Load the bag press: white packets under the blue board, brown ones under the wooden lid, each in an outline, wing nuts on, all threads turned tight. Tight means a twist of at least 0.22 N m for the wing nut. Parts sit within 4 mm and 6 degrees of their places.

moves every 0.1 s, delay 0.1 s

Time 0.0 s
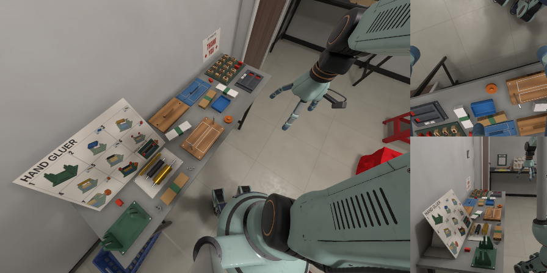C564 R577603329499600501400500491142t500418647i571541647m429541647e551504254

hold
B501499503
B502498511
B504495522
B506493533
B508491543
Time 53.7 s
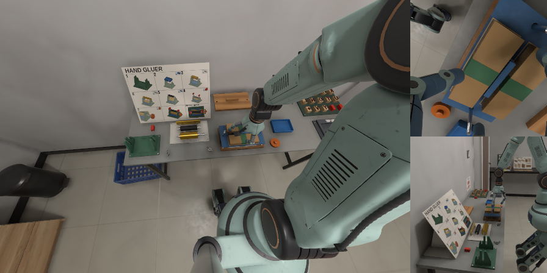C564 R548647325500600500490500599111t500466647i567539647m432539647e549512278

R497488535i491494500m509494500
R495493552t500495500i491494500m510494500
R495497562i491494500m510494500
R495499566i491495500m510495500
R494500566501501500500i490495500m510495500
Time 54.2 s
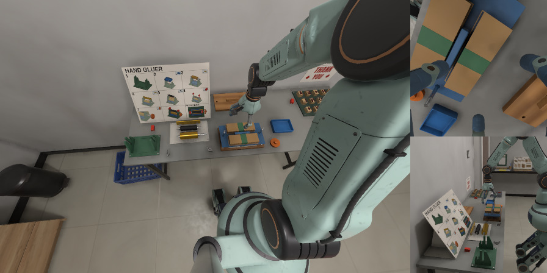C564 R546643350500600499490501599096t500452647i553530647m448530647e549516287

R494500565t500501500i490495500m510494500
R494501566t500498500i495497500m504498500
R494503565t500507499i486492498m514492498
R494509562t500502500i496498500m503498500
R495515553501501500500t500513498i486491497m515491497
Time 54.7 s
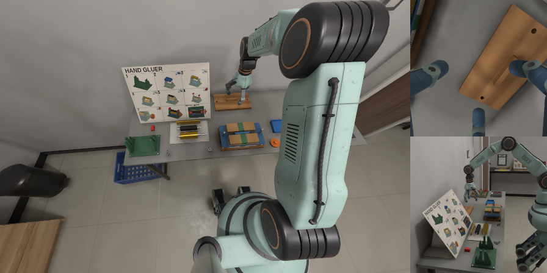C564 R543644385500600499490501600074t500454646i539523646m462522646e547535309

R497522534t500499500i503501500m497502500
R499523515
R500514504i506504501m493504501
Rm496502501
hold
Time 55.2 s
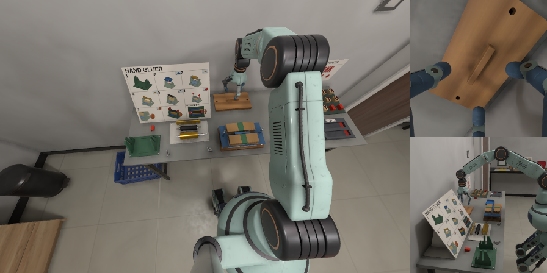C564 R542653398500600500491500600074t500455646i539522646m461523646e546551320

hold
R499507499
R499516499
R499524499
R499529500
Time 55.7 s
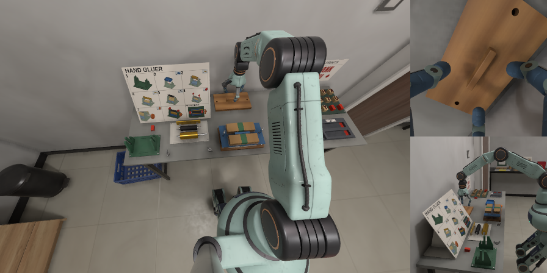C564 R541657398500600500491500600075t500454646i539523646m460523647e546553321

R499527500
R500519500
R500510500
hold
hold
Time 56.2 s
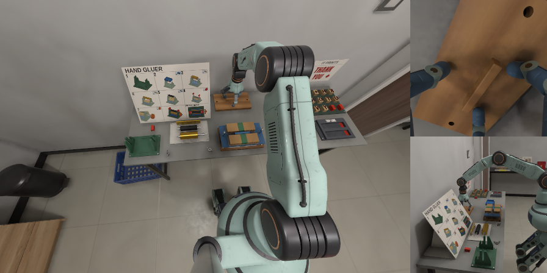C564 R541668398500600500491500600076t500454646i539523646m460523647e546559324

hold
Rt500519500i487492500m514492500
Rt500514504
Rt500516502i487492500m514492500
Rt500518499
Rt500522496i495497500m506496499
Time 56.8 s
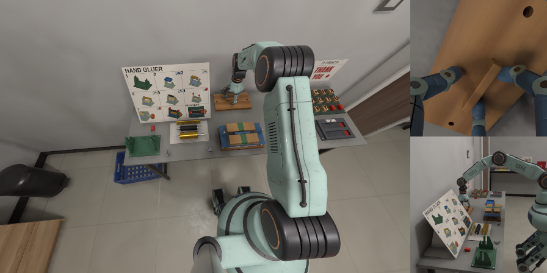C564 R541668398500600500491500600045t500471649i527516646m473516647e546559324

Rt500522495i494497500m506496499
Rt500519494i494497500m506495498
Rt500516494i495497500m504496499
Rt500522489i498497500m502496499
Rt500523488i501495499m500494499
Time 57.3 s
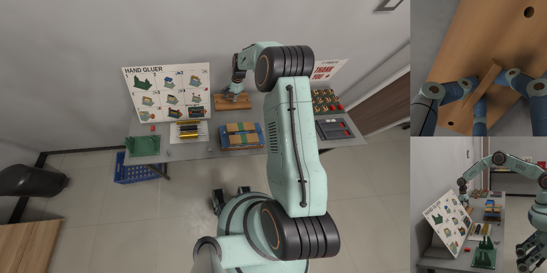C564 R541668398500600500491500600025t500493646i522516647m478516647e546559324

Rt500522487i503492497m498492498
Ri505488496m496488498
R501498499i506486496m496484497
R504491496
R509482492
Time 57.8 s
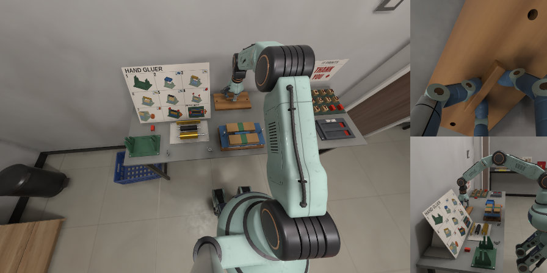C564 R541667397500600500491500600027t500496645i524519645m476518646e546559324

R514470487
R517460483500499500500
R513449483
R506446482
R501457469
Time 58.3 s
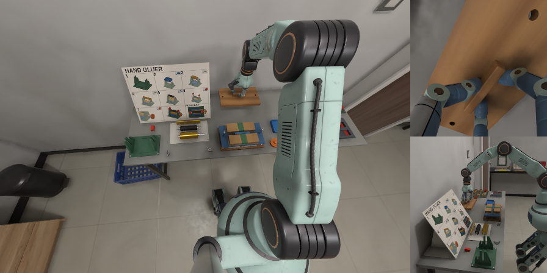C564 R548647390500600501491499600027t500496645i525519645m476518646e549543315

R499472452
R499485442
R499494440
R499498439499499500500
R498499440
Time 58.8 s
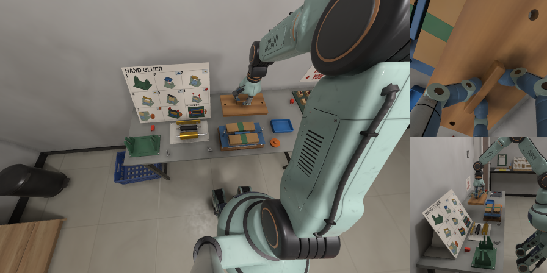C564 R548637362500600501490499600027t500496645i525519645m476518646e549522295

R498499443
R499500448
R500501459
R500502472
R500501486
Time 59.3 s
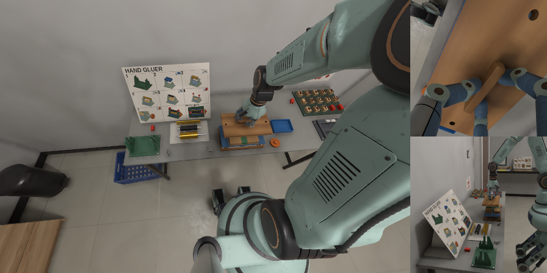C564 R548637335500600501490499599027t500496645i525519645m476518646e549511276

hold
R500499500
hold
R500500500
R499505499501499500500
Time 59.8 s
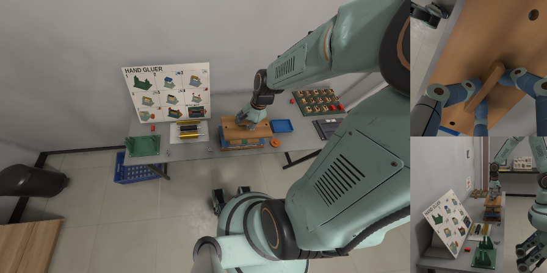C564 R548638332500600500490500599027t500496645i525519645m476518646e549510274

R498509499502499499500
R499509499
R500507500
R500507500
R500508500
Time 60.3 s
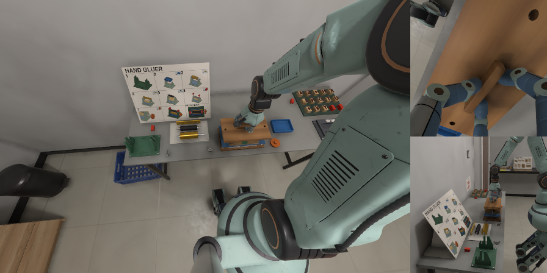C564 R547643332501600502489499599027t500496645i525519645m476518646e549511277

R500505500
hold
hold
R500504499
R500509500
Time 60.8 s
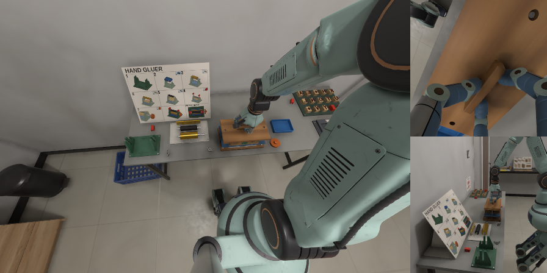C564 R547645332501600502489498599027t500496645i525519645m476518646e549512279

R499511500
R499509500
R500506499
R500503499
R500501500
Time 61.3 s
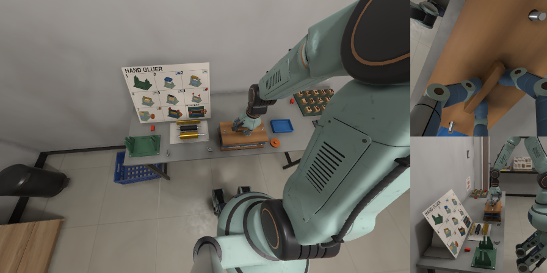C564 R547650332501600502489499599027t500496645i525519645m476518646e549515283

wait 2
Rt500490500i516509501m485509501
Rt500489498i520511502m481511502
Rt500489498i519512502m480512502
R500501500t500491500i519511499m481511499
Rt500497502i511504499m487505498
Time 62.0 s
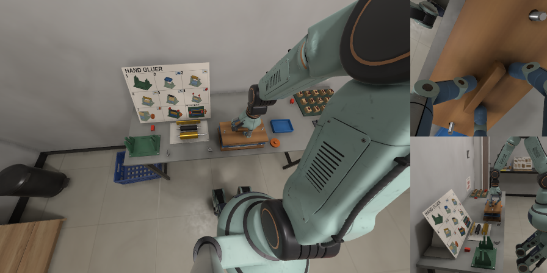C564 R547650332501600502489498599058t500487643i542528647m460527648e548515284

Rt500500503i505500499m494501498
Ri500497500m499498499
Rm501498500
hold
Ri499499500
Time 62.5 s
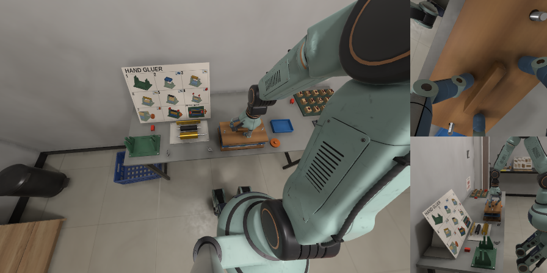C564 R547651332501600502489498599072t500485646i551529646m450529646e548515284

Rm500499500
hold
R500499501t500487501i494497500m505496500
R502491506500499500500t500481500i489493500m511494500
R503482512500496500500t500483500i489493500m511494500
R503473519500485500500i489494500m511494500
R500468521500473500500i490494500m510494500
R483477505500464500500i490494500m510494500
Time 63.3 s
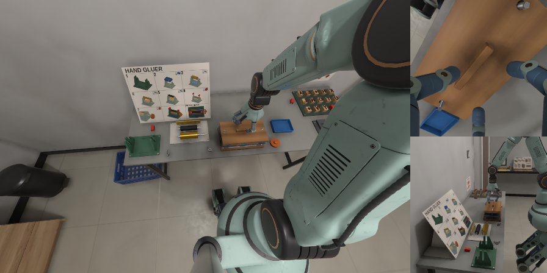C564 R548641339501600502473498596065t500466646i538522646m461522646e549513281

R465490485499460500500t500508498i491495498m509495498
R459496477499459500500t500500501i497498500m503498500
R461499476499459500500t500507498i490495497m510494497
R462500477499458500500t500496501i500500501m500500501
R462501478499458500500m500500501
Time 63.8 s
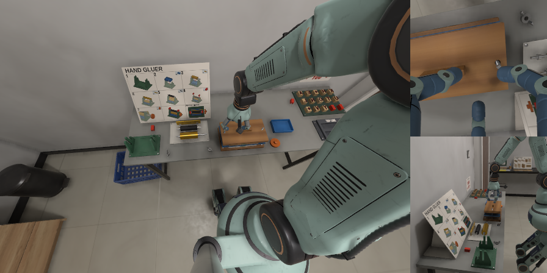C564 R529636330500600501413500550045t500471646i527516645m473515645e545510273

R462505478499459501500
R463511479499459501500
R466521480499459500500
R471531483499459500500
R480541489499461501500
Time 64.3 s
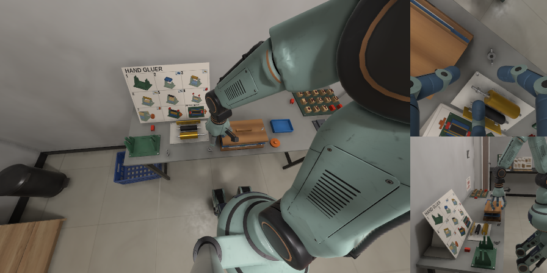C564 R510643319500600500404501473051t500467647i529517646m471517647e539511273

R489547494500465501500
R496541497500476501500
R499529499500487500500
R500516500500494500500
R500505500
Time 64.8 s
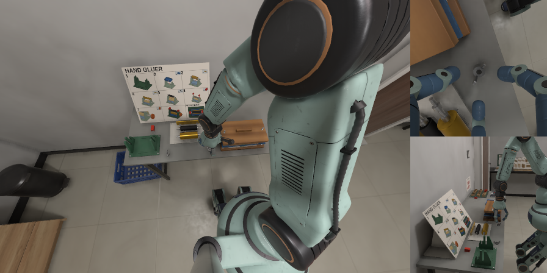C564 R505664316500600500427500432051t500466647i529517646m471517647e528521288

hold
hold
R500508500t500506500i495497500m505497500
R499516500t500512500i490494500m510494500
R499517500t500512500m510494500
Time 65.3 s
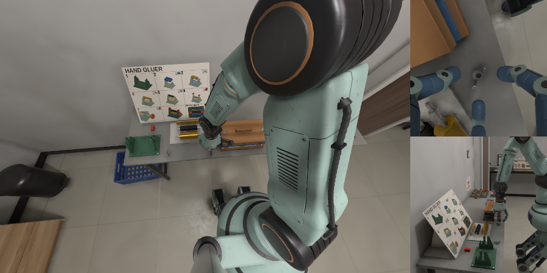C564 R505667316500600500427500432046t500469647i527516646m473516647e526523290

R500516499t500512500i490494500m511494500
R500513499t500511500i490494500m511494500
R500509500t500505500i491495500m505497500
R500504500t500505500i496497500m505497500
Rt500502499i499499499m502498499
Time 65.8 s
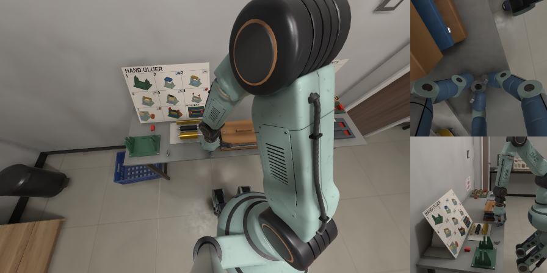C564 R505673316500600500427500432017t500484647i514509647m486509647e523528295

Rt500506497i496497497m507495496
Rt500509496i492494495m511493494
Rt500510496i491494495m511492494
Rt500509496
Rm509492495
hold
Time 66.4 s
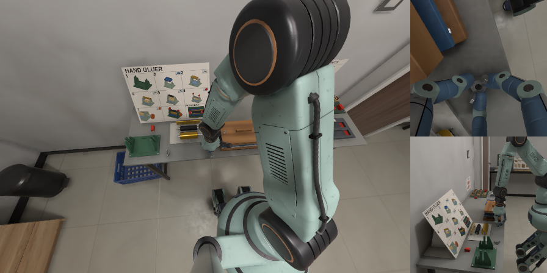C564 R505673316500600500427500432014t500485647i513508646m488509646e523528296

hold
R500491499500501500500
R500477499500502500500
R502461500500508500500t500509496m509491495
R506450502500515500500
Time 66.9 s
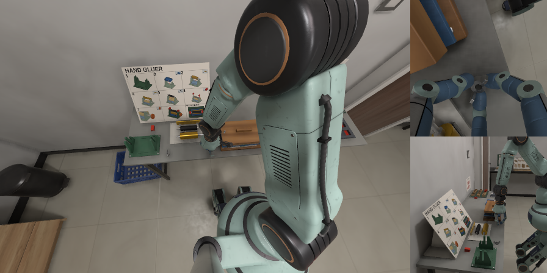C564 R505669316500600500426500433014t500485646i513508646m488509646e525524292

R517448506500520500500
R531451510499524500500
R545465514499527500500i493494496m509490494
R555481517500529500500
R559492519500530499500
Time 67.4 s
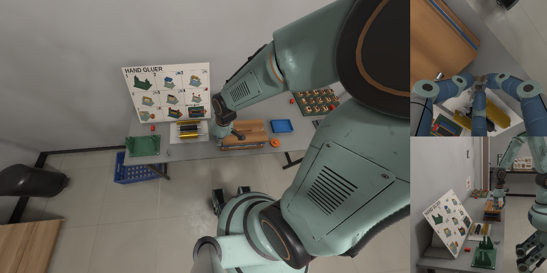C564 R518643320499600500406499467014t500485647i513508646m487508647e541510274

R561498519499530499500
R562501519500529499500
R561501519500527499500
R558501518500523499500
R555501518500519498500
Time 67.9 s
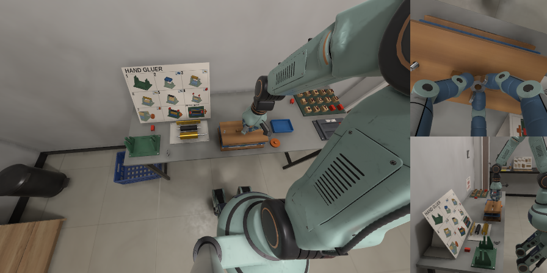C564 R551641330499600500402499521014t500485647i512508646m487508647e550511275

R545501514500513498500i494494496
R532501510500507499500
R517501505500503499500
hold
hold
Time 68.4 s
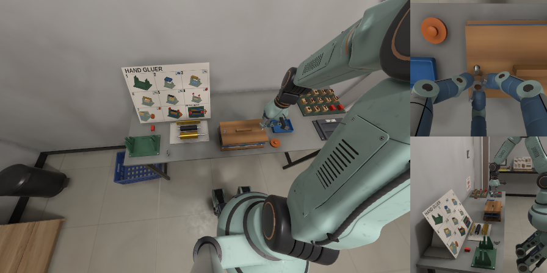C564 R572641336499600500409499542014t500485647i512507646m487508647e557513281

Ri495494497m508490494
R501502501
R501508501
R500513500
R500513500
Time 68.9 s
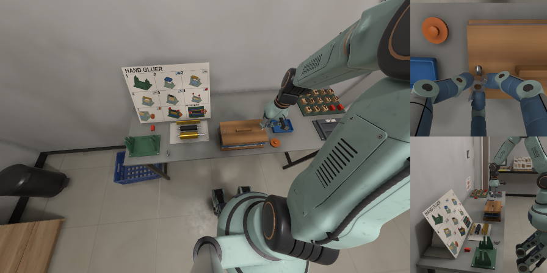C564 R572643337500600500409500542014t500484647i513507646m487507646e557514282

R500510500
R500508499
R500507499
R500504500
Rt500511495i496494497
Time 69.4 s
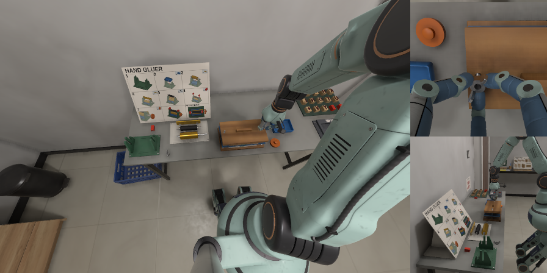C564 R572648337500600500409500542014t500484647i513507646m487507646e558516286

R500500500
hold
R500501500
R500504500
R500506500
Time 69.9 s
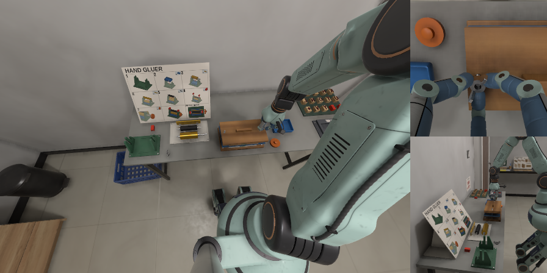C564 R572649337500600500409500542014t500484647i513507646m487507646e558516286

R500504500500503500500
R500502500500509500500
R500502500500525500500
R500502500500542500500
R500502500500550500500
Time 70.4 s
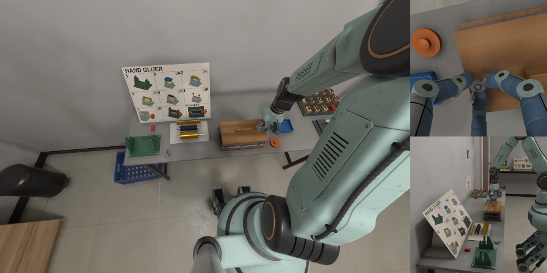C564 R572650337500600500424500564014t500484647i514506646m488508646e558517287

R500502500500550500500i496496498m506490496
R500502499500532500500
hold
hold
R500502500
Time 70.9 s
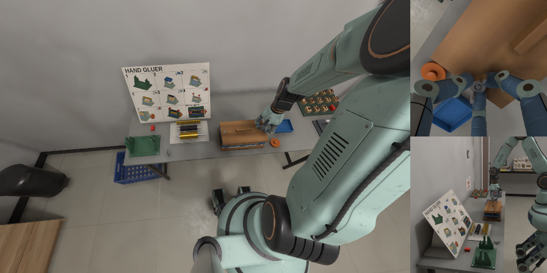C564 R572650337500600500470500595014t500484647i513506646m488508646e558517287

Rt500508496i497497498m506493496
R500501500t500503499i499499500m502497499
R499500501t500499500i501501500m499501500
R498499502t500497500i503502500m497501500
R497499502t500495500i505503500m495502500
R494498502t500487499i510506500m488507500
R491497503t500487499i509506501m489506501
R488498506t500492499m492504500
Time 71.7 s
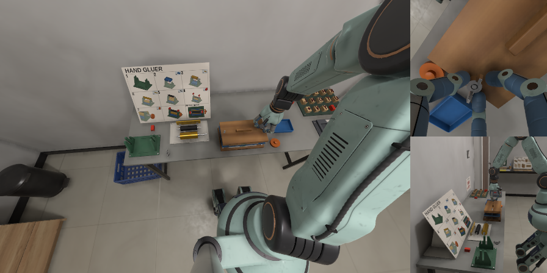C564 R571649337500600500470500595026t500477647i518509646m483510646e558517287

R487499510t500499500
R489500516
R494500520i501501500
R504500521t500504500
R514500517t500505499
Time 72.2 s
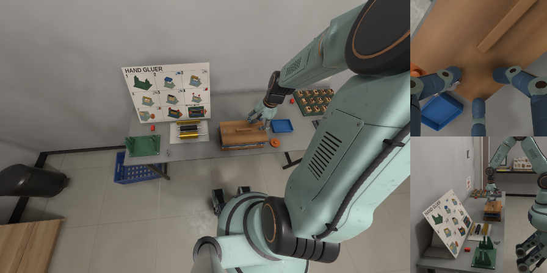C564 R565649344500600499470501595044t500467647i525514647m475514646e556519290

R521500508501500500500t500505499
R523501497
R516501486
R508501479t500498500
R497501478t500496501
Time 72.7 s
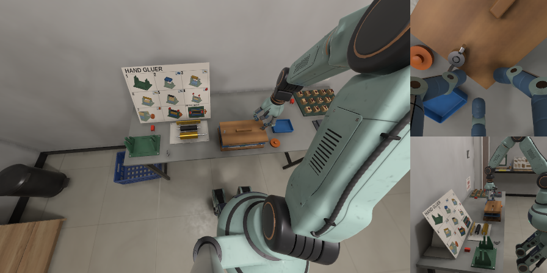C564 R574649346500600500470500596039t500475646i525514647m475515646e559520291

R487500482t500494501
R479500491t500494502
R477500502
R483500514
R492501521
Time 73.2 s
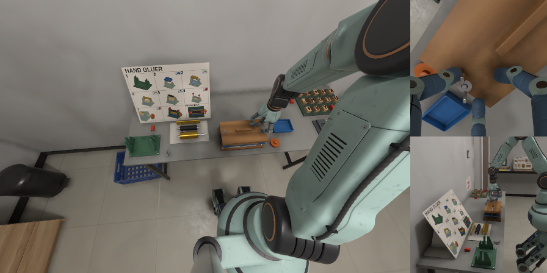C564 R567649340500600500470500595044t500468647i525514647m475515646e556517288

R503501521t500503499
R513500517t500505499
R520500509
R524501498t500503499
R518500487
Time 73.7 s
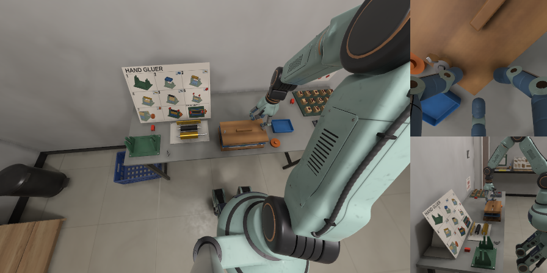C564 R570649348500600500471500596042t500471647i525514647m475515646e558520292

R509500479
R497501478t500497501
R487501482t500496501
R480500491t500495501
R478500502t500496501
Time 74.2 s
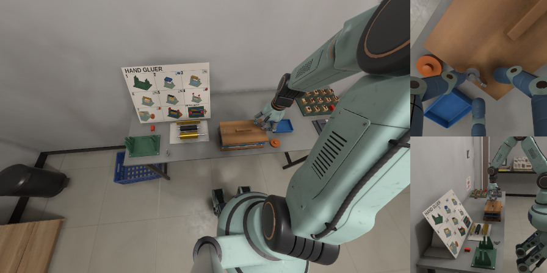C564 R572649339500600500470500595040t500473646i525514647m475515646e558517288

R482500513
R490501520
R503501521t500503500
R513500518t500505499
R520500510
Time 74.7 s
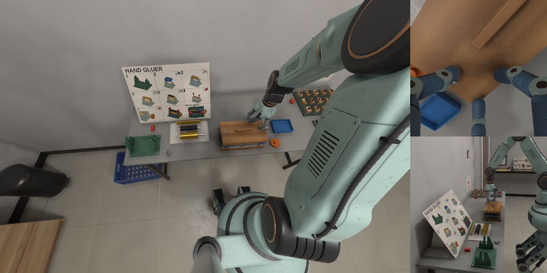C564 R566649346500600500470500595045t500466648i525514647m475515646e556519291

R524501498t500503499
R518500488
R510500480
R498501477t500497501
R488501481t500495501
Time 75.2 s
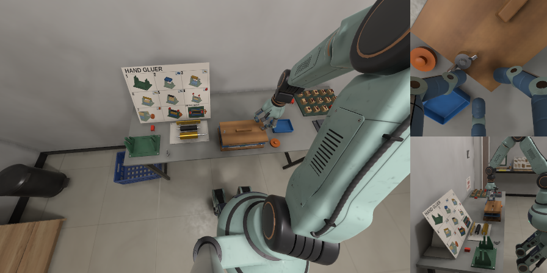C564 R575649344500600500470500596039t500475645i525514647m475515646e559519290

R480500490
R478500501t500496501
R482500512
R490500520
R502501522t500502500
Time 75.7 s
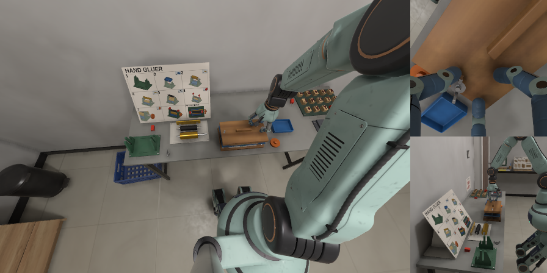C564 R566649341500600500470500595044t500467647i525514647m475515646e556518289

R512501518t500504499
R519500510t500505499
R523501499
R519500489t500502500
R511500480
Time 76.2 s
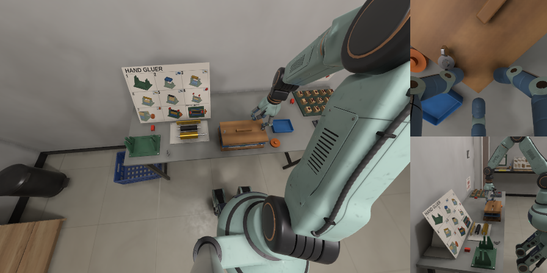C564 R572650348500600500471500596041t500472646i525514647m475515646e559521293

R499501477
R489501480t500496501
R481500489t500495501
R478501500
R481501511
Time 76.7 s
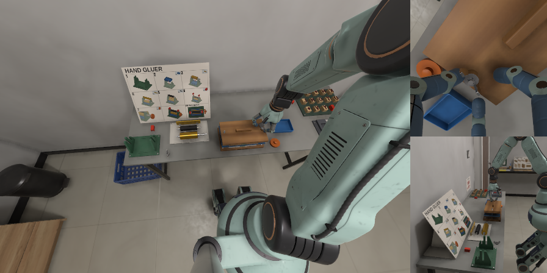C564 R570650339500600500470500595042t500471647i525514647m475515646e557517288

R488500518
R494500514
Rt500504499
Rt500506499
hold
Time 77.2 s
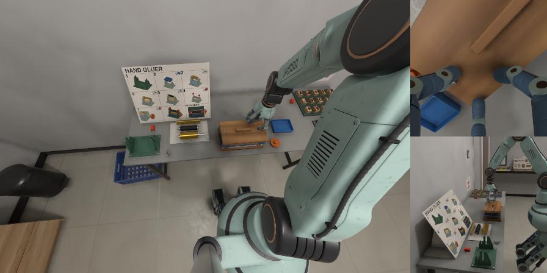C564 R564650344500600500470500595045t500466648i525514647m475515646e555519291

Rt500507498
hold
Rt500507498
Rt500507498
R500498501t500502498i504503500m496502500
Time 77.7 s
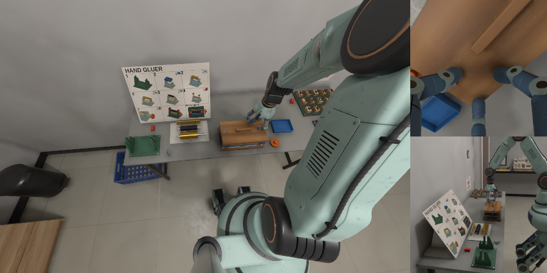C564 R564650344500600500470500595043t500469647i525514647m475515646e555519291

R497490499t500501498
R491482495500499500500t500500498m496502500
R475483483500495500500t500498500i502501500
R459488473500491500500t500496501
R449494468500487500500
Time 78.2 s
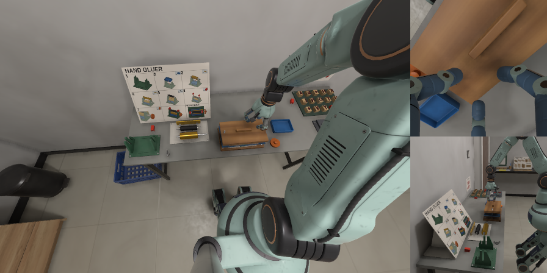C564 R559644341500600500467500595049t500470645i529517647m471517646e553515284

R445499468500485500500
R442500470499483500500
R441500473499482501500
R438500477499481501500
R437501479499481501500
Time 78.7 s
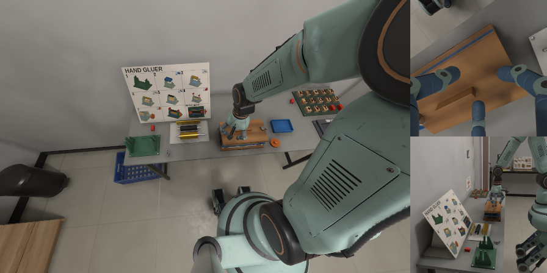C564 R529643324501600501442500581051t500467646i529517647m471517646e544510274

R436501481500480501500
R436500482500480501500
R437500484499480501500
R436501486499480501500
R434501489499481501500
